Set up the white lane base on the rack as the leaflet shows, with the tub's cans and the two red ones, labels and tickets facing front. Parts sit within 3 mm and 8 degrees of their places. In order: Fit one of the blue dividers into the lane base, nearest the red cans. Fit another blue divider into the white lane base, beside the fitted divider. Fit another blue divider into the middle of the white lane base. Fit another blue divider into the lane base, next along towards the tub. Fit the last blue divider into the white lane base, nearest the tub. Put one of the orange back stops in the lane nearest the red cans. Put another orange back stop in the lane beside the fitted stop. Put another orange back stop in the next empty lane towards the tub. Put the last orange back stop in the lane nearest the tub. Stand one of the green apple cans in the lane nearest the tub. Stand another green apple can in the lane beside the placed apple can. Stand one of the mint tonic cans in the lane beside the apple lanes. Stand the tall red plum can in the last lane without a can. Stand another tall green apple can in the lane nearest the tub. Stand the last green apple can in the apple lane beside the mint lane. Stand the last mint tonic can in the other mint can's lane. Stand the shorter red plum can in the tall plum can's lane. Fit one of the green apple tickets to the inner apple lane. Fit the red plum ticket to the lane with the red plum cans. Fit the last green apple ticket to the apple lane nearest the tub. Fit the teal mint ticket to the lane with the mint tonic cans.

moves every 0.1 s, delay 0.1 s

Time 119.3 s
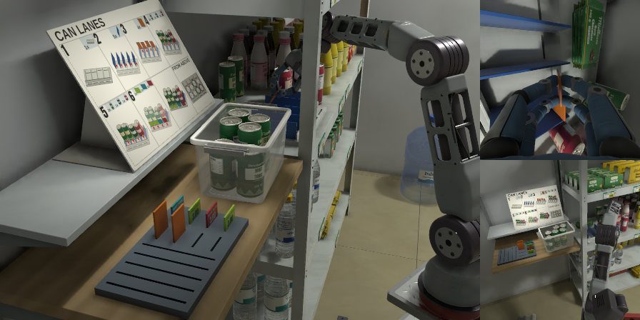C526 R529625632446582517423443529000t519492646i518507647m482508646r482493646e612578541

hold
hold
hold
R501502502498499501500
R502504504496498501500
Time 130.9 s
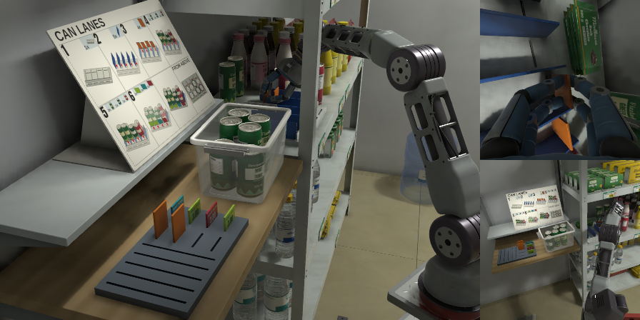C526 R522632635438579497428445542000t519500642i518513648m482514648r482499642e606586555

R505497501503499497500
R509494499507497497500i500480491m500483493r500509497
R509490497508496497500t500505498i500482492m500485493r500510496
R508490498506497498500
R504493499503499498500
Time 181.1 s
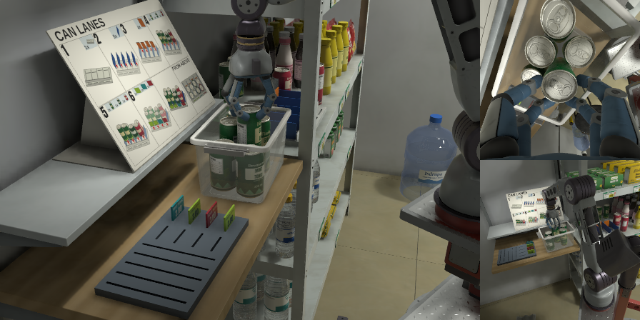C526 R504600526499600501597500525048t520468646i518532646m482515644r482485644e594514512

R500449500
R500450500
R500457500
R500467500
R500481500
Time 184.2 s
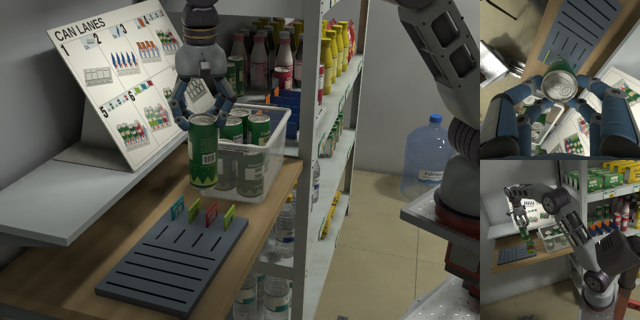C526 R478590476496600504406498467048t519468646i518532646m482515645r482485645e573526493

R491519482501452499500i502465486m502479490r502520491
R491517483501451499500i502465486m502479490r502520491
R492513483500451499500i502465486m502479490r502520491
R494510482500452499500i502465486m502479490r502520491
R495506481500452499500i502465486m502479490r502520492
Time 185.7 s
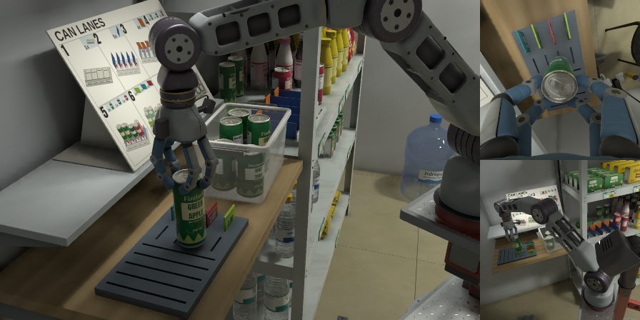C526 R471610455499600500582501443048t519468646i518532646m482515645r482485645e561538482

R500504500500500500500i502464485m502479490r502519491
Ri502465486m502479491r502519492
Ri502465486m502479490r502519492
Rt498525491i502465486m502479490r502519492
R501503500t499519494i502473491m502484493r502514494
Rt500507498i501490498m501494498r501505498
Rt501500500i500500501m500501500r500500501
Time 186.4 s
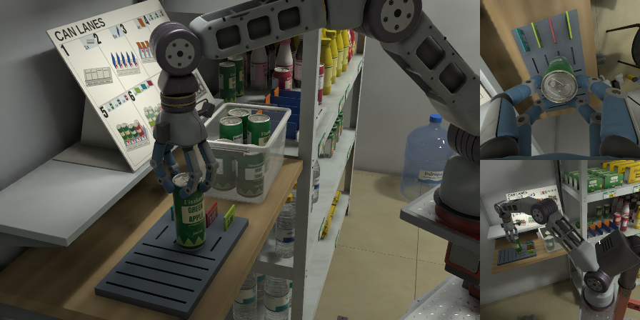C526 R471610455499600500583501444048t519468646i518531646m482515645r482485645e562538483

Rt500499500i500501500r500499500
Rm500501500
Rt499500500i500500499m500501500r500499499
R500502500t500498500i500502500m500503500r500497500
Rt499494500i500507500m500511501r500490501
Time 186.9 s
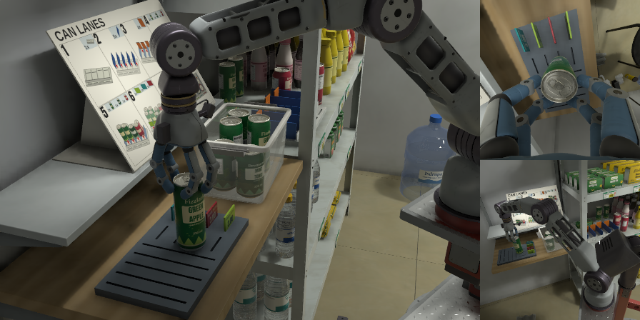C526 R472611455499600500583501444053t520465646i518534646m482517645r482483645e562538482

Rt499489500i500511500m500520500r500479501
Rt499491500i500508500m500520501r500478501
Rt500496501i500504501m500515501r500485501
Rt500501501i500499501
R500498500t500503500m500503500r500499500
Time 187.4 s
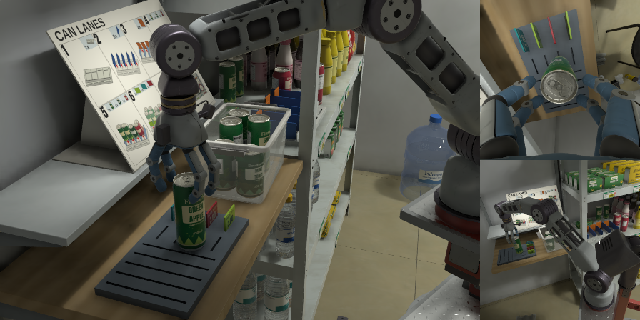C526 R472611455499600500582501443073t519455646i518544647m482538647r482460646e561538482

R500488500499501500500t500503500i500497500
R500477501498504500500t500501500m500499500r500501500
R502475503493515501500t500502500i500499500m500502500r500499500
R504481505488528501500
R506487509484537501500
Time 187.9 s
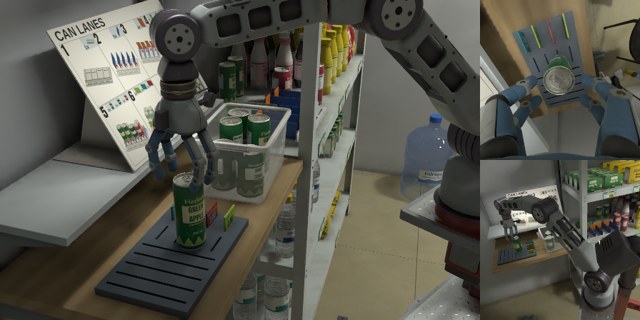C526 R472603455498600494574498433067t519458647i518541647m482540647r482460646e565534486

R507493510482540501500m500501500r500499500
R509496510481540501500
R510498508481540500500
R511500507481540500500
R511501505481540500500
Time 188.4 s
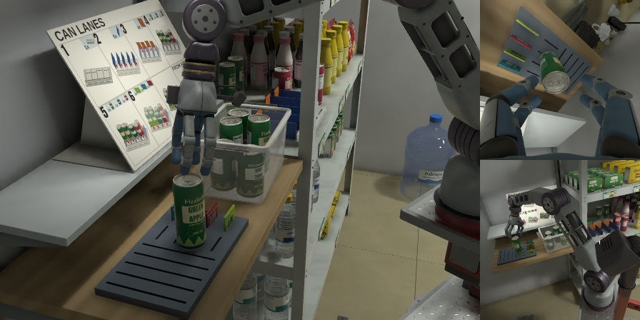C526 R475600458485595471522475406066t519459646i518541647m482541647r482459646e575524494

R510501502481540500500
R509501499482541500500
R508501497482541499500
R508501495481540499500
R507501492480539499500
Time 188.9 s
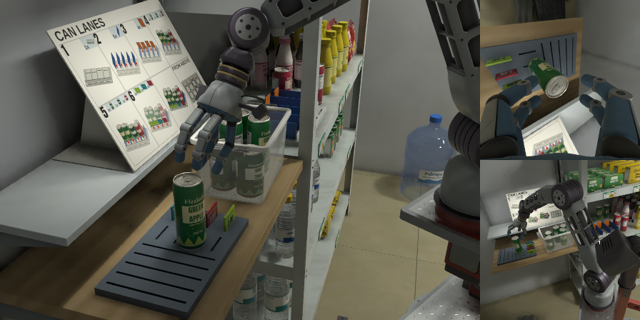C526 R480601458457582461454443431066t519459646i518541647m482541647r482459646e594514498

R506500491479539500500
R504501493479539501500
R504502497479538503500
R502503499479537505500
R501505500479535507500
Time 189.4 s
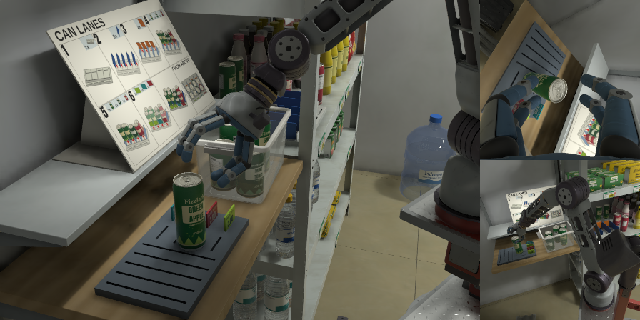C526 R481601456431567471431428497066t519459646i518541647m482541647r482459646e603511496

R501508499477534508500
R503509498476532509500
R505511496474531509500
R506511496473531509500
R507511495472531510500
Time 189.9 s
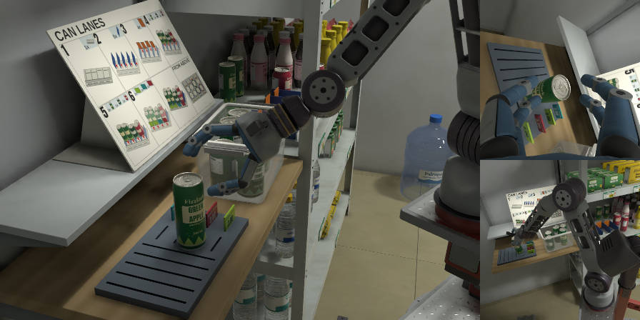C526 R482604455414549490454431555066t519459646i518541647m482541647r482459646e601512491

R506512495472530510500
R505512493472530510500
R504512493472530510500
R502513493473530509500
R499513495475529509500
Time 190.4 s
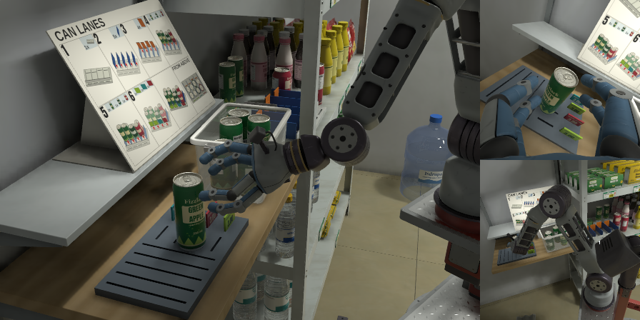C526 R485610453408534520509470595066t519459646i518541647m482541647r482459646e593519475

R495511496479525508500
R493508498484519506500
R495504500491510503500
hold
hold
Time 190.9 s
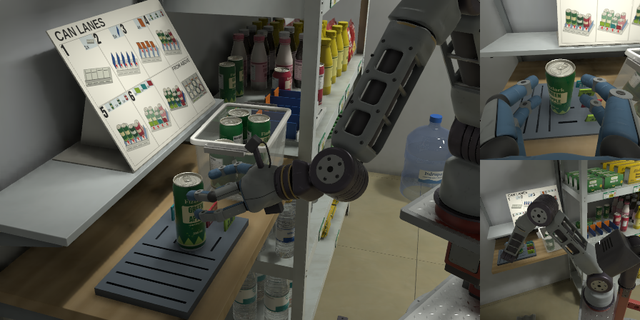C526 R483614452414534539542500591066t519459646i518541647m482541647r482459646e587525468

hold
R500500500500500500500
R496501501
R491502504
R487503507
R486503508
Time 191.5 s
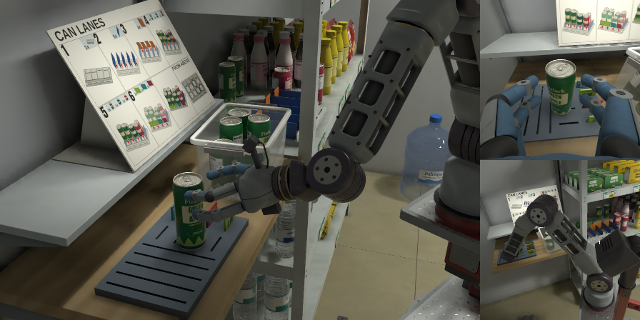C526 R481614453414534539542500591066t519459646i518541647m482541647r482459646e586525468

R486503507
R487502506
R490502505
R495501502
hold
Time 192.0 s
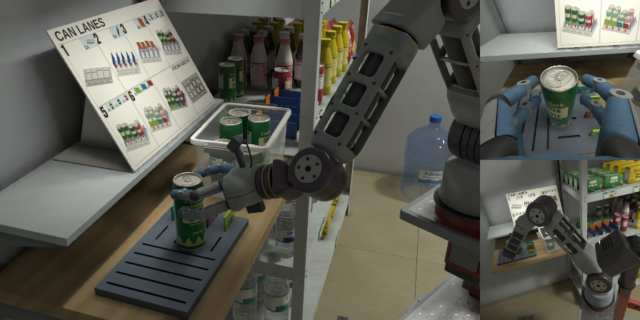C526 R475615456414534539542500591066t519459646i518541647m482541647r482459646e582527469

hold
Rt500504500i500497500m500497500r500504500
Rt500505500i500495500m500495500r500505500
Rt500505500r500505500
Rt500505500i500495500m500495500r500505500
Rt500505500i500495500m500495500r500505500
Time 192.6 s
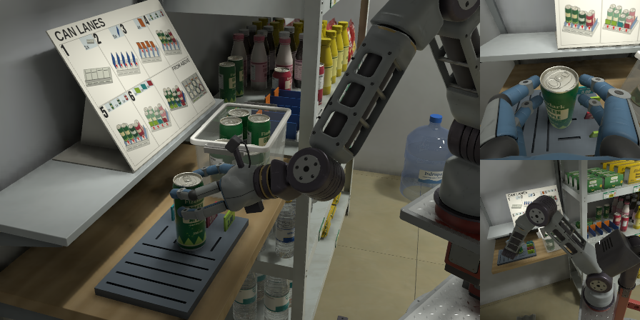C526 R475616456414534539541500591058t519463647i518537647m482538647r482463646e582527469

Rt499500500i500495500m500495500r500505500
Rt500499500i500499500m500495500r500500501
Rt500506499i500492498m500493499r500508499
Rt500517496i500479494m500480495r500522494
Rt500526493i500467489m500468489r500535488
R500497500t500526492i500465488m500465488r500536487
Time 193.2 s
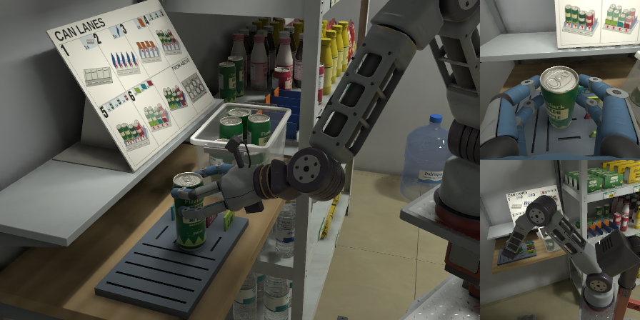C526 R475616456414534539541500591051t519466646i518533647m482533647r482466647e582527469

R501491499
R502485499r500534488
R503483499i500464487
R502487499
R501493499
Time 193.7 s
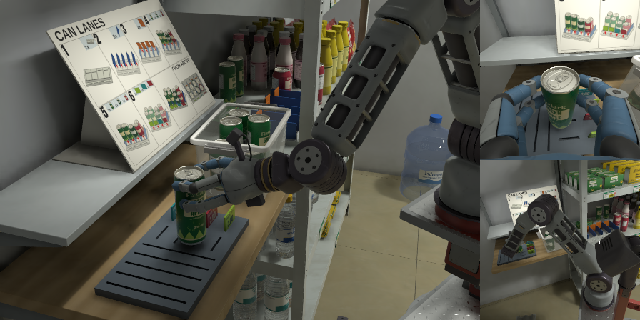C526 R475611456414534539542500591049t519468646i518533646m482533646r482468646e585525471

hold
hold
hold
R505489510499495501500
R511477522499490502500
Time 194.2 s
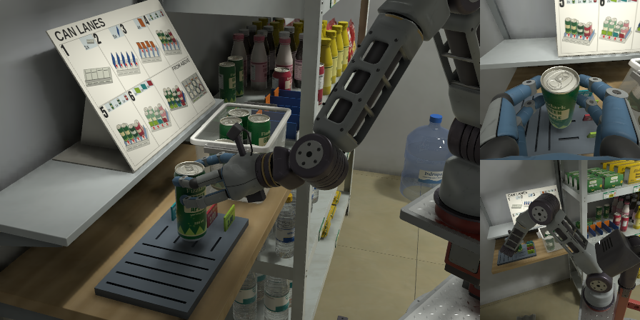C526 R476609457413534537540500592049t519468646i518533646m482533646r482468646e587523472

R519463536498485504500
R522460541498482504500
R526454546498481504500
R526455545498482504500
R527460543499484504500
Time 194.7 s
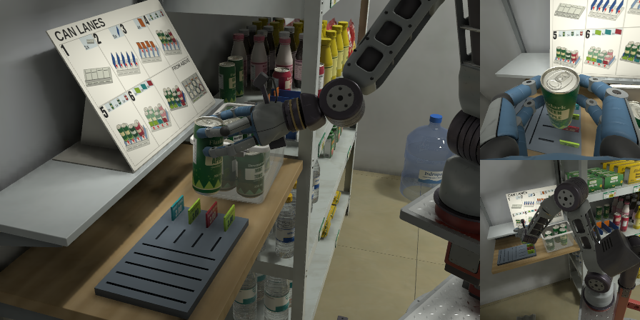C526 R486591474405529512514505599049t519468646i518533646m482533646r482468646e605511492

R526466540500486503500
R525474537501488502500
R525481535501491501500
R524488534502492501500
R525490534502492501500
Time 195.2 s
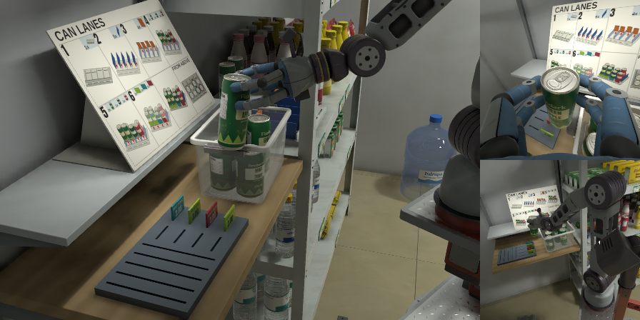C526 R500577494404525490491504600049t519468646i518533646m482533646r482468646e636506506

R526494535502493499500
R528496536502493498500
R529498538503493498500
R532500539503493497500
R536501539502493496500
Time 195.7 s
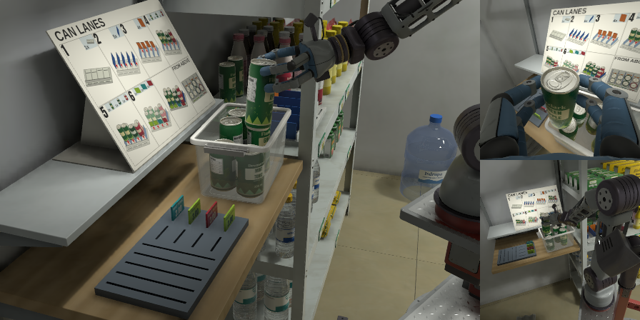C526 R513575510406527480480501598049t519468646i518533646m482533646r482468646e648507503

R542502541502493495500
R547503542502493495500
R551506542502494494500
R552508541501495494500
R551511542501497495500
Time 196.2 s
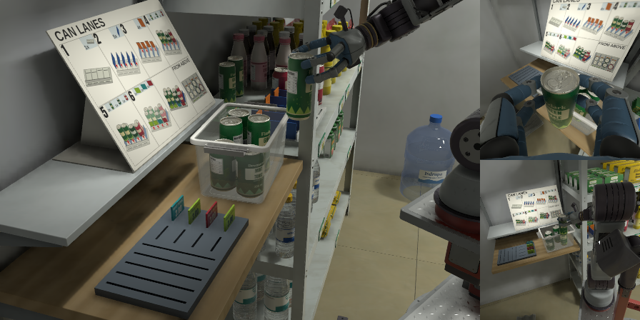C526 R539578532412537470468501595049t519468646i518533646m482533646r482468646e649508490

R548515543501499497500
R543519546501501498500
R537522550501503499500
R528525554500504500500
R518528556500505501500
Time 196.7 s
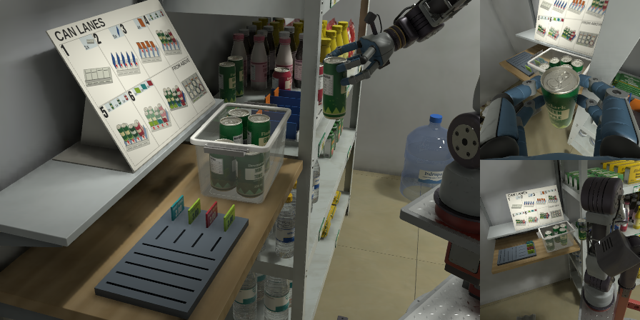C526 R559587552413541472470501595049t519468646i518533646m482533646r482468646e638506495

R505531558500505502500
R493533557501505503500
R478532553501505502500
R468530546501505502500
R466523535500505502500
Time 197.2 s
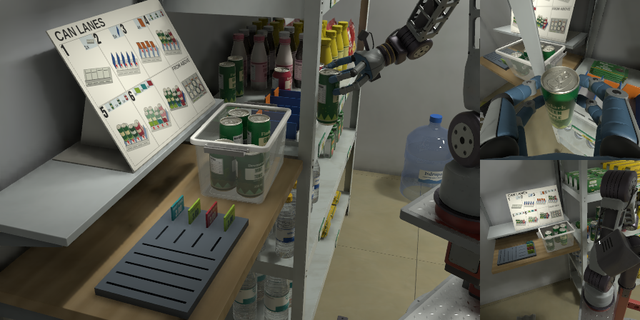C526 R558602580410538479478501598049t519468646i518533646m482533646r482468646e629508529

R472516525
R483508513501503501500
hold
R498499500
R499499500500500500500
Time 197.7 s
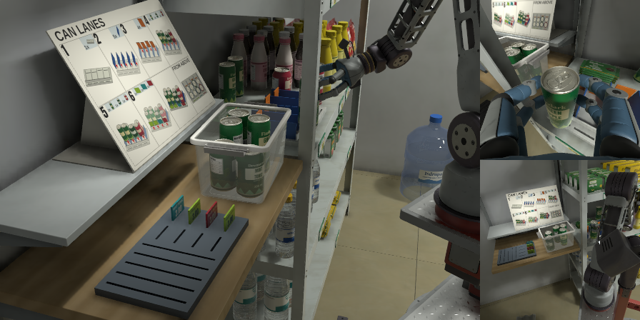C526 R548608589408536484482500598049t519468646i518533646m482533646r482468646e623513543

hold
hold
R490500503
R481501507
R474502509
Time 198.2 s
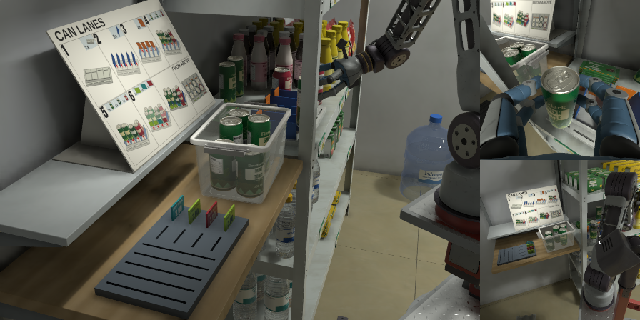C526 R545609590408536483482500598049t519468646i518533646m482533646r482468646e621514544

R475501509
R474502509
R475502509
R477505508
R481506507
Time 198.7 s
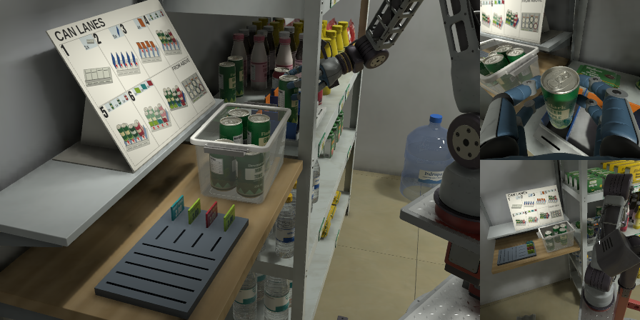C526 R533610594408536483482500598049t519468646i518533646m482533646r482468646e616516548

R483509506
R483508505
R485508505
R487507505
R491508504
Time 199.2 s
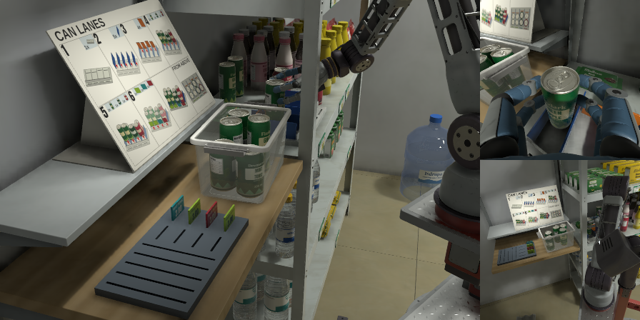C526 R525614597408536483482500598049t519468646i518533646m482533646r482468646e610520553

R494507502
R497504501
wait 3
Rt500512498i500481496m500482496r500518496
Rt500499500i500499500m500499500r500501500
Ri500501500m500501500r500499500
hold
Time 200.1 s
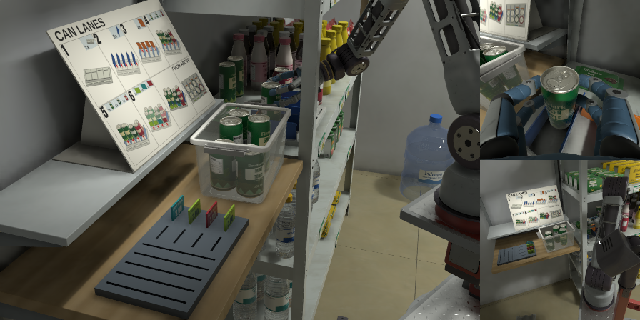C526 R522616598408536483482500598053t519466646i518534647m482534646r482466646e608522555

Rt500501500i500501500m500501500
Rt500500499r500500499
Rt500497500i500503500m500503500r500497500
Rt500496500i500504500m500504500
Ri500503500r500497501
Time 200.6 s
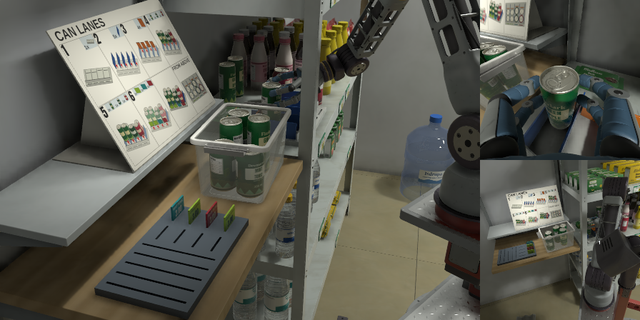C526 R522616598408536483482500598056t519464646i518536647m482536646r482464646e608522555

Ri500501500m500501500
R505499501
R514497503
R524493504501502500500
R532489504502505498500
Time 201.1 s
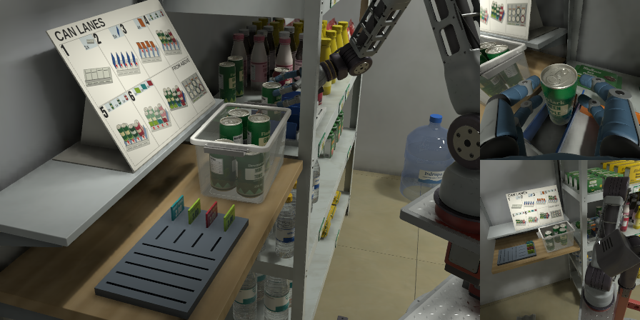C526 R527615599408536484483500599061t519462646i518538647m482538646r482461647e611521555

R533486501505512495500t500503500i500497500m500497500r500504500
R529486497509522491500t500506500i500491499m500491499r500509499
R526488492512528488500t500501500i500499500m500499500r500501500
R528488488512530485500t500503500i500496500m500496500r500504500
R533487485511529482500t500499500i500502500m500502500r500498500
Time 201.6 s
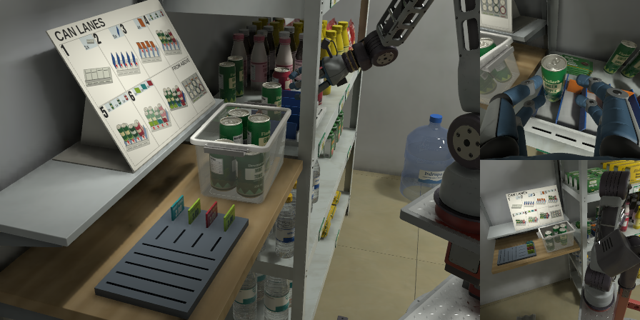C526 R541610599414547518513487598053t519465646i518534646m482534646r482466646e621511536

R538485481510527478500i500501500m500501500
R540484475508525476500
R538480468507522476500r500499500
R532482459504519477500
R520488450501514480500
